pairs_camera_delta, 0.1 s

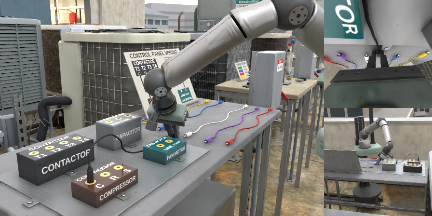R 37 79 950, 21 65 73, -92 -12 38, 12. Base. Camera 328, 1 -97 -25

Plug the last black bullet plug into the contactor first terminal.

position x=-11 y=-19 z=-16 rotation rx=-2.1 ry=-1.3 rz=+8.1 grip=-12 | base forward=+0 left=+0 turn_left=+0.0
